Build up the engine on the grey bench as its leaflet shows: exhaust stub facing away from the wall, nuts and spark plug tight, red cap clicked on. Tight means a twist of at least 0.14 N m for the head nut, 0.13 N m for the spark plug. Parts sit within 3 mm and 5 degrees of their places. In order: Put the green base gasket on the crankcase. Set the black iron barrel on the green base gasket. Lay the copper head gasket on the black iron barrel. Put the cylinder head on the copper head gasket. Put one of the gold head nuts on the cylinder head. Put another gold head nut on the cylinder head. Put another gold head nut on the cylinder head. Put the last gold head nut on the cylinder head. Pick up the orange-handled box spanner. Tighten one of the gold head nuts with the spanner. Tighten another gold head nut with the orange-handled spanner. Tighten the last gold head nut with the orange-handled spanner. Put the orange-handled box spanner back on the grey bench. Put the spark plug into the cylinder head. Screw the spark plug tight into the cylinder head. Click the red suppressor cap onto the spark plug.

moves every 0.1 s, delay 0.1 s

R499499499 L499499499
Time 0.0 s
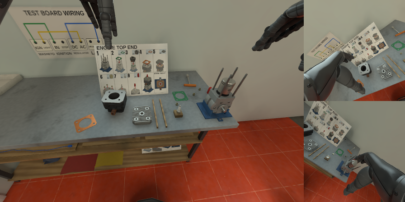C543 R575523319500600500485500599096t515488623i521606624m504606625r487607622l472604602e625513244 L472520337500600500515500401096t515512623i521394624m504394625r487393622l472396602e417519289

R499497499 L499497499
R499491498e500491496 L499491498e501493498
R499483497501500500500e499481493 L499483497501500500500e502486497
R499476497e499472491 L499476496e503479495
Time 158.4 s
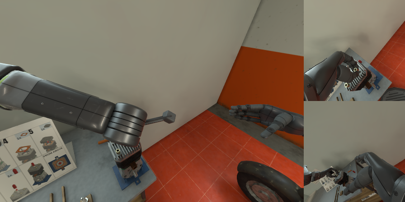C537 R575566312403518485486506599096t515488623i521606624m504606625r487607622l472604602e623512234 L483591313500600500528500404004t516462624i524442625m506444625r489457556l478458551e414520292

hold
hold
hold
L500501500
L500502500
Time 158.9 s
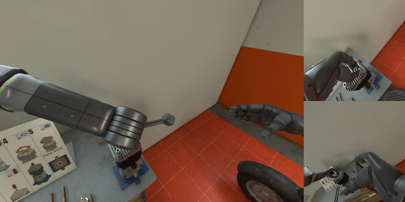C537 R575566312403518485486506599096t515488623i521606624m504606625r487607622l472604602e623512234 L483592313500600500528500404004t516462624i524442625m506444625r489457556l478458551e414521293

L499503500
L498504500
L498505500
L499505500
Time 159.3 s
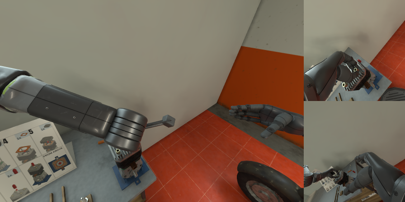C537 R575566312403518485486506599096t515488623i521606624m504606625r487607622l472604602e623512234 L483594313500600500528500404005t516462624i524442625m506444625r489457556l478458551e414521293

L499503500500503500500
L499502500500507500500e497500498
L499502500500512500500
L499502501500518500500
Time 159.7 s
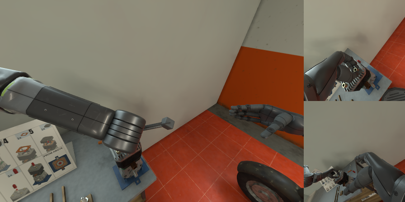C537 R575566312403518486486506599096t515488623i521606624m504606625r487607622l472604602e623512234 L483594313500600501520501402004t517462624i524442625m506444625r489457556l478458551e413522293

L499502501499528500500
L499502501499537500500t499489496i499504498e464511485
L499502501499546500500
L499502501500552500500e458510475
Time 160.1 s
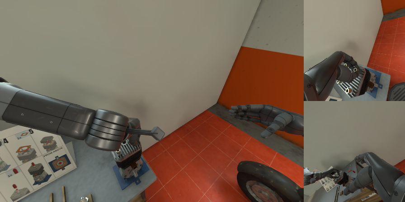C537 R575566312403518485486506599096t515488623i521606624m504606625r487607622l472604602e623512234 L483594313499600500475500403004t516462624i524442625m506444624r489457556l478458551e400525288

L499502501500551499500e466506476
L499502501500547499500
L499502501500542500500
L500502501500540500500
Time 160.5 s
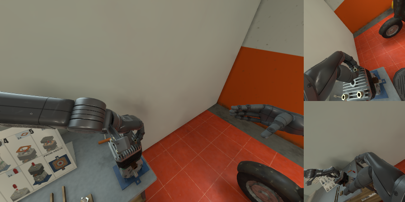C537 R575566312403518486486506599096t515488623i521606624m504606625r487607622l472604602e623512234 L483594313499600500423499437004t517462624i524442625m506444624r489457556l478458551e390528280

L500502501500539499500e492527503
L500502501499539499500e494545510
L500502502499543499500e500557516
L500502502499549500500e512557522
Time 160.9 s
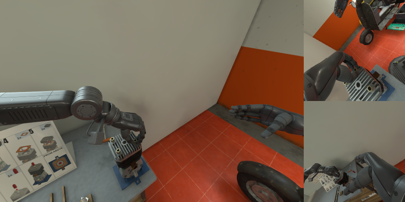C537 R575566312403518486486506599096t515488623i521606624m504606625r487607622l472604602e623512234 L483594314499600500403499477004t516463624i524442624m506445624r489457556l478458551e387536281

L501502501500555500500t498489496m500503499
L501502501500559500500
L501502501499561500500
L501502500499563500500e548506529
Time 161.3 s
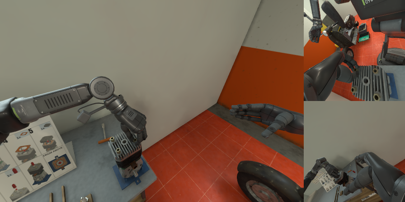C537 R575565312403518486486506599096t515488623i521606624m504606625r487607622l472604602e623512234 L483594314499600501412499548004t517463624i524442625m506445624r489457556l478458551e395552290

L502502500499563500500e552495527
L502501499499563500500e553490523
L502501499500563500500e552477518
L501500498500562500500e548461511
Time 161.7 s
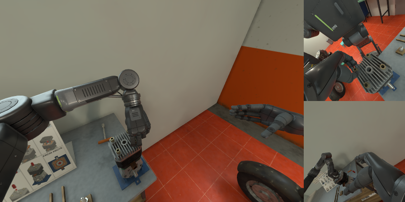C537 R575565312403518485486506599096t515488623i521606624m504606625r487607622l472604602e623512234 L484595314500600500487500599004t516462624i524441625m506445624r489457556l478458551e418550302

L501500498500562500500e547451505
L501500498500562501500e542457500
L500500497500562501500e535467498
L499500497500562501500e526477497
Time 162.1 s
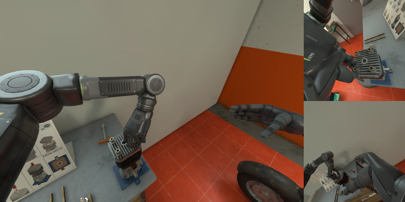C537 R575566312403518485486506599096t515488623i521606624m504606625r487607622l472604602e623512234 L484595314500600501556499583004t516462623i524441625m506445624r489457556l478458551e430537303

L499500498499554500500e519477495
L499500498499533500500
hold
hold
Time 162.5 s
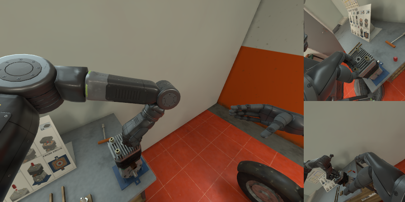C537 R575566312403518485486506599096t515488623i521606624m504606625r487607622l472604602e622512234 L484595313500600500593500537004t516462623i524441625m506445625r489457556l478458551e437528301

hold
L499498499
L499496499
Lt498492497i499505499m500502499
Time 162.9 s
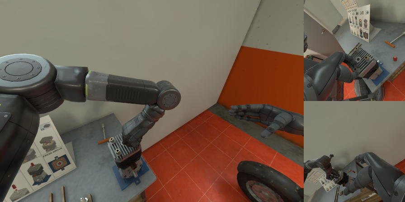C537 R575566312403518485486506599096t515488623i521606624m504606625r487607622l472604602e622512234 L484595313500600500593500537004t516462623i524441625m506445625r489457556l478458551e437528301

Lt498493498
L498497499t498492497
Lt499490496i498506498m500504498
hold
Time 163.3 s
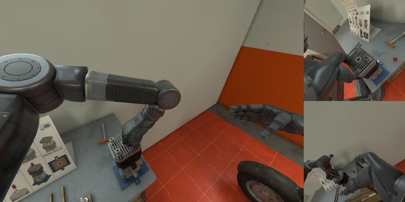C537 R575566312403518485486506599096t515488623i521606624m504606625r487607622l472604602e622512233 L484594313500600500593500537005t515462624i524441625m506444625r489457556l478458551e437528301

L499498499t500495498i499503499m500502499
L499499500t500500501i501500500m500499500
Lt500501500i500499500
L499500500t500502500i500498500m500498500
Lt500502500i500498500m500498500
Lt500503500i500497500m500497500
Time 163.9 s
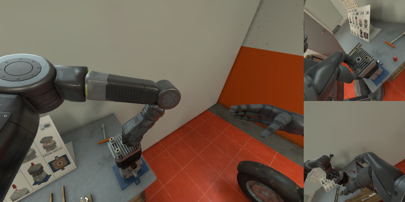C537 R575566312403518485486506599096t515488623i521606624m504606625r487607622l472604602e622512234 L484594313500600500593500537009t515464624i525439626m506442625r489457556l478458551e437528301

Lt500503500i500496500m500495500
Li500498500
hold
L499497499t500503500i500499500m500497500r500501502l501502502
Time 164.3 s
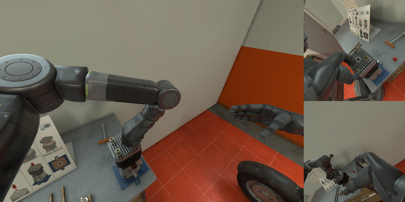C537 R575566312403518485486506599096t515488623i521606624m504606625r487607622l472604602e622512234 L484594313500600500593500537016t515467624i525436626m506438625r489457556l478458551e437528301

L498485498500499500500t500509500i499494499m500492500r500502506l500501503e501489496
L494473494500498500500t500514501i499488500m500487501l501502506e496482493
L482474482500492500500t500518500i499484500m500483500e481482491
L468483467500486500500t500519500i500483500m500482500r500500502l500500503e465486489
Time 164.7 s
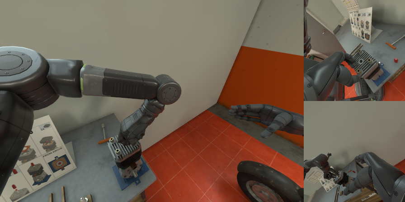C537 R575566312403518485486506599096t515488623i521606624m504606625r487607622l472604602e622512234 L482588312500600500592500538036t515478624i524427625m506427625r490459562l478460556e436525300

L457491460500481500500t500519500i500483500m500482500r500500502l500500502e454488486
L453494459500477500500t500519500i500483500m500483500l500500502e450490482
L452495462499473500500t500517500i500483500m500483500r500500502e447493478
L451496465499470500500t500511499r500500502e443496472
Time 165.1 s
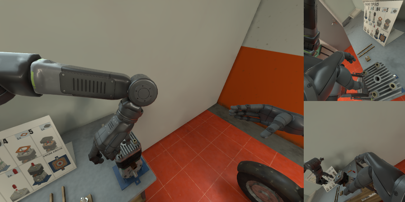C537 R575566312403518485486506599096t515488623i521606624m504606625r487607622l472604602e623512234 L467585297500600501579500561083t515502625i524405626m506405626r490459564l478461559e420519295

L453497472499468500500e443499468
L453499477499466500500e444503464
L455500482499465500500e447507461
L458501487499465500500e451510460
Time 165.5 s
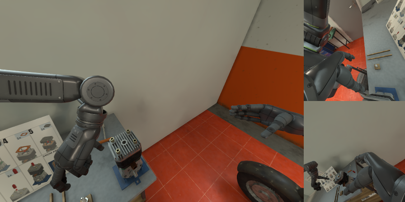C537 R575566312403518486486506599096t515488623i521606624m504606625r487607622l472604602e623512234 L449584286500600500546500589096t515510624i524396625m506396625r490459566l478461559e398519282

L462503494500465500500e458513461
L465504499500465500500e464514462
L467506503500466500500e469516464
L470506506500466500500e474516467
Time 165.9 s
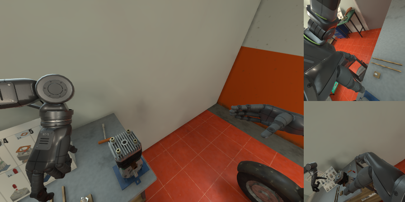C537 R575566312403518486486506599096t515488623i521606624m504606625r487607622l472604602e623512234 L435585284500600500500500600096t515510624i524396625m506396625r490459566l478461559e380523267

L471508510500466500500e478516470
L473510514500465500500
L476512517500466500500
L479514521500466500500
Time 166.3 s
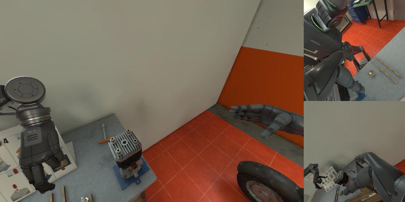C537 R575566312403518486486506599096t515488623i521606624m504606625r487607622l472604602e623512234 L423589289501600500449500586096t515510624i524396625m506396625r490459566l478461559e370532252

L481516524500466500500e490520486
L483518527500466500500
L486520531500466500500
L489522535501466501500e497515500
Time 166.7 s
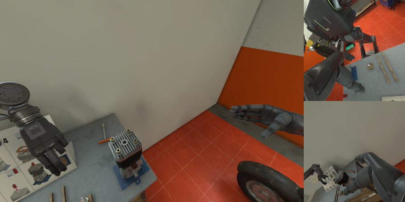C537 R575566312403518486486506599096t515488623i521606624m504606625r487607622l472604602e623512234 L417595298500600500419501559096t515510624i524396625m506396625r490459566l478461559e367537248

L493526539501466501500
L496529543501466500500
L500532546501468500500
L503534548501469500500
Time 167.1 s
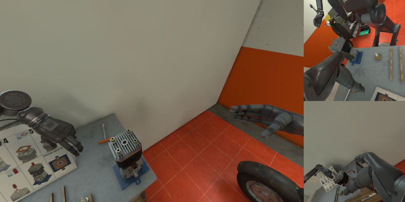C537 R575566312403518486486506599096t515488623i521606624m504606625r487607622l472604602e623512234 L415606313500600500401500517096t515510624i524396625m506396625r490459566l478461559e366542250

L507535548501472500500
L510535547501475500500
L513535546501478500500
L515536546501480500500
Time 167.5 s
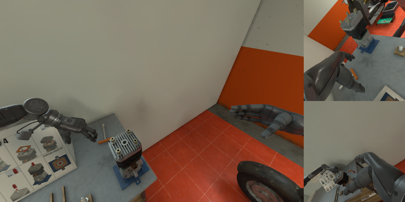C537 R575566312403518486486506599096t515488623i521606624m504606625r487607622l472604602e623512234 L418621334500600499403500476096t515510624i524396625m506396625r490459566l478461559e371548263

L518536546501482500500
L519535544502485500500
L518531538502488500500
L515526530501491500500
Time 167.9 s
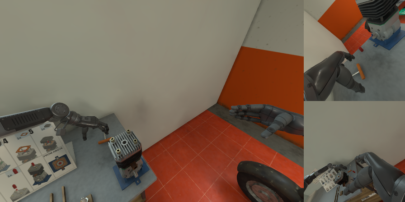C537 R575566312403518486486506599096t515488623i521606624m504606625r487607622l472604602e623512234 L423634349500600499410500457096t515510624i524396625m506396625r490459566l478461559e378553273

L510515518501494500500
hold
hold
L500499499
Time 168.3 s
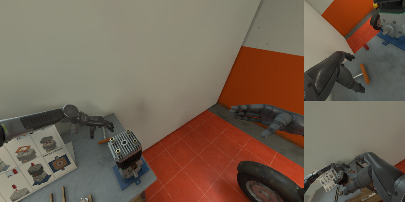C537 R575566312403518485486506599096t515488623i521606624m504606625r487607622l472604602e623512234 L426639355500600500413500451096t515510624i524396625m506396625r490459566l478461559e383558279

hold
L501505500e502501502
L501516500e504506503
L501525500501501500500
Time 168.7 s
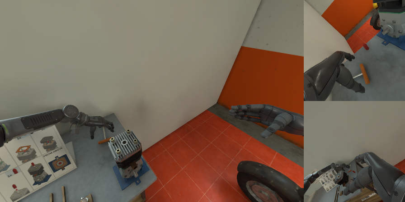C537 R575566312403518485486506599096t515488623i521606624m504606625r487607622l472604602e623512234 L427640355500600500413500451096t515510624i524396625m506396625r490459566l478461559e383558280

L500530499
L500527499
L499523500500500500500
L499515500
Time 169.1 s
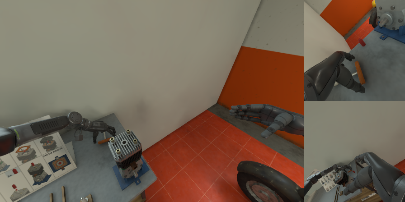C537 R575566312403518485486506599096t515488623i521606624m504606625r487607622l472604602e623512234 L427651355500600501413500452096t515510624i524396625m506396625r490459566l478461559e385565281

hold
hold
hold
hold
Lt500494501i500504501m500502500
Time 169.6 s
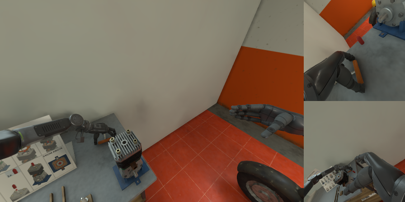C537 R575566312403518485486506599096t515488623i521606624m504606625r487607622l472604602e623512234 L427654355500600501413500452096t515510624i524396625m506396625r490459566l478461559e386568282

Lt500489501i500509501m500508500
Lt500486501i500512500m500512500
Lt500490500i500510499m500512500
Lt499500500i500498500m500499500
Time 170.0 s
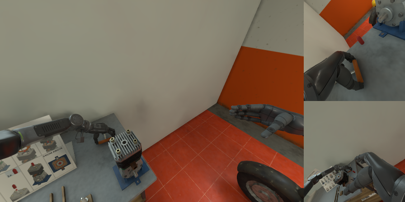C537 R575566312403518485486506599096t515488623i521606624m504606625r487607622l472604602e623512234 L427654355500600501413500452080t515500625i524405625m506406625r490459566l478461559e386568281

Lt500496501i500500501m500497500r500500499l501500499
Lt500493501i499502501m500498500r500500497l501500497
Lt500492501m500502500
Li500505501m500503500r500500497
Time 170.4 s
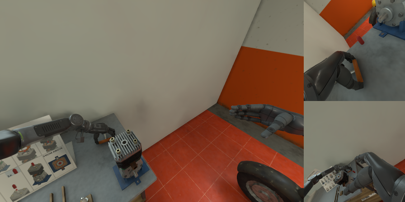C537 R575566312403518485486506599096t515488623i521606624m504606625r487607622l472604602e623512234 L427654355500600501413500451080t515499625i524403626m506405626r490460564l479461557e386568281

Lt500493500m500503500r500500497l501500498
Li500506501l501499498
Lr500500497l500499498
Li499507501m500501500r500499497l500500498
Lt501492501m500502500l500500498
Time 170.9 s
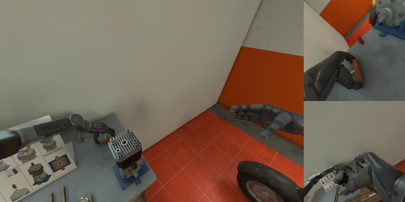C537 R575566312403518485486506599096t515488623i521606624m504606625r487607622l472604602e623512234 L427654355500600501413500451077t515498625i524403626m506408626r490460560l479460555e386568281

hold
Lt501492500r500499498l500499498
L500499499
hold
Lr500499499l500499499
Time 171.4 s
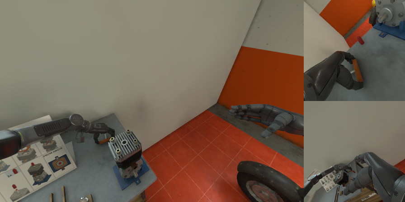C537 R575566312403518485486506599096t515488623i521606624m504606625r487607622l472604602e623512234 L427654355500600501413500452076t515498624i524403626m506410626r490458557l478459551e386568281

hold
L499493500503500501500
L498482501508500504500e491480494
L498471503513500506500e487472491
L498465504516500507500e487468490
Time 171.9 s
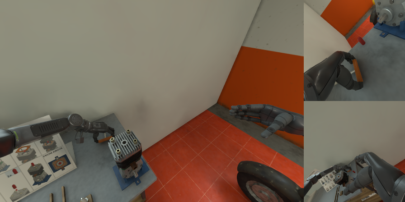C537 R575566312403518485486506599096t515488623i521606624m504606625r487607622l472604602e623512234 L427650355496600507413500451076t515498624i524403626m506410626r490457556l478458551e385565280

L496466507517500507500e490468491
L494466510518500507500e494469493
L493469514518500508500e496474494
L492471516517500508500e499478497
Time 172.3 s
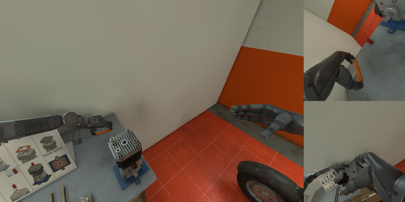C537 R575565312403518485486506599096t515488623i521606624m504606625r487607622l472604602e623512234 L425637360487594530412503452076t515498624i524403626m506410626r490457556l478458551e381552277

L492475518516500507500e506473503
L493478519516501506500
L493484515513501505500e521465514
L495490508507500503500e515478510
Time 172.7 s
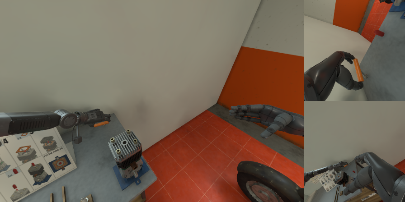C537 R575566312403518485486506599096t515488623i521606624m504606625r487607622l472604602e623512234 L422628368479584550412506453076t515498624i524403626m506410626r490457556l478458551e383542278

Le508490505
hold
L498499500500500501500t499492501
hold
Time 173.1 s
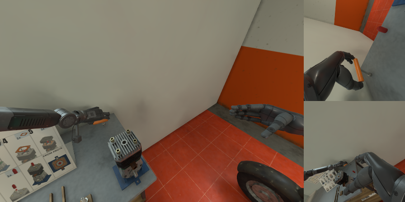C537 R575565312403518485486506599096t515488623i521606624m504606625r487607622l472604602e623512234 L421626369477582553412505453076t515498624i524403626m506410626r490457556l478458551e387536280

L499499500
hold
hold
Lt500490500i500509501m500501500
Lt501481500i499513501m500506500r500500501l501501501
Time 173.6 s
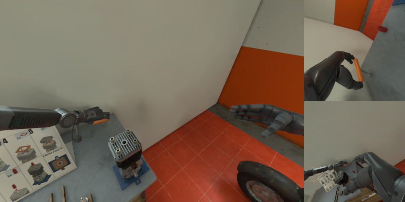C537 R575565312403518485486506599096t515488623i521606624m504606625r487607622l472604602e623512234 L421626369476582553412505453076t514498625i524403626m506410626r490457556l478458551e387535280

L499498499t501474498i499516501m500509499
L500494499t502474498i498517501
L500489499t502474498i498521501m500506499r500499499l500499500
L499484499t503475497i498524500m500504499
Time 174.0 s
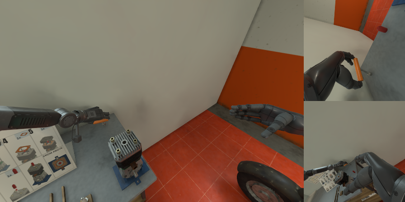C537 R575565312403518485486506599096t515488623i521606624m504606625r487607622l472604602e623512234 L421625369476582553412505453069t514494625i525401625m506418625r490458557l479459552e387535280

L499482500l500499499
L499487499
hold
hold
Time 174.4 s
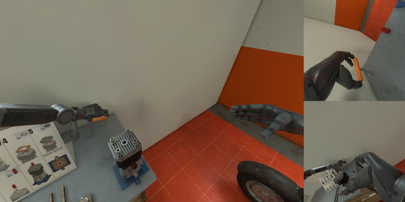C537 R575565312403518485486506599096t515488623i521606624m504606625r487607622l472604602e623512234 L421620369476582553412505453067t514494624i525401624m506422624r490457556l478458551e386532278

hold
L501485498500501499500t504477498i497522501
L502469496499502499500e486498484
L503455494498503499500e481499477
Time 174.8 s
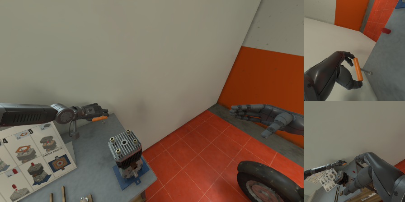C537 R575565312403518485486506599096t515488623i521606624m504606625r487607622l472604602e623512234 L421618369477582553412505453067t514494624i525401624m506422624r490457556l478458551e385532277

L505449492497503499500i497524501m500499500e481503477
L506447490496503498500e481508477
L506447488496504498500
L508450486496505498500
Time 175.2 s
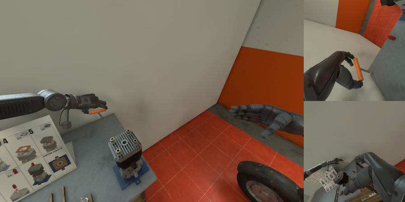C537 R575566312403518485486506599096t515488623i521606624m504606625r487607622l472604602e623512234 L424598366481584550410505457068t516494624i524401624m506421624r490457556l478458551e376533267

L511450485496506499500
L513450482494506499500t502475498m500501500e500485491
L514453480493507498500e501485492
L516455477493507498500e503484494
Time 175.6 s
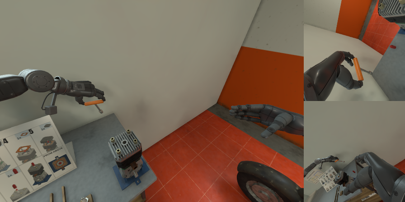C537 R575566312403518485486506599096t515488623i521606624m504606625r487607622l472604602e623512234 L427581360485587547407504463068t516494625i524401624m506421624r490457556l478458551e376530263

L518458475493508498500e503486495
L520461472491509498500e505485497
L522464470490510498500e506486499
L524468467490511499500e507486500
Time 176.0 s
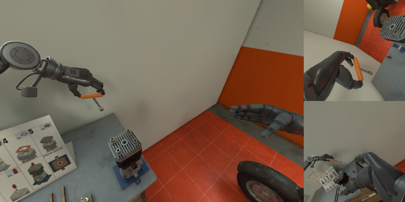C537 R575566312403518485486506599096t515488623i521606624m504606625r487607622l472604602e623512234 L435565350492592539404503473067t515494625i524401624m506422624r490457556l478458551e377524261

L526473465490511499500e507487501
L527478463489511499500e508487502
L529484462487512500500
L530490461487513501500
